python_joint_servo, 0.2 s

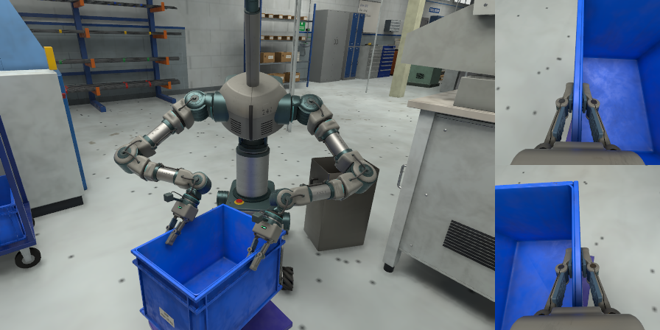R joints 75 47 -81 123 8 -101 -71, 552 -249 507, 62 -40 -68, -58 -82 -5, 12. L joints 79 34 -75 105 26 -52 -139, 647 37 514, 62 -40 -68, -57 -82 -5, 12. Torso joints 48. Base. Camera 1339 69 1135, -91 -6 -40, -8 100 2
right.servo_j([1.317, 0.814, -1.418, 2.151, 0.140, -1.758, -1.243])
right.gripper.move(0.012)
left.servo_j([1.382, 0.602, -1.309, 1.825, 0.457, -0.899, -2.428])
left.gripper.move(0.012)
torso.move(0.048)
base.move(0.000, 0.000, 0.000)

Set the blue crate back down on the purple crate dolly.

right.servo_j([1.228, 0.798, -1.463, 2.073, 0.073, -1.719, -1.161])
right.gripper.move(0.001)
left.servo_j([1.320, 0.557, -1.351, 1.725, 0.413, -0.801, -2.457])
left.gripper.move(0.000)
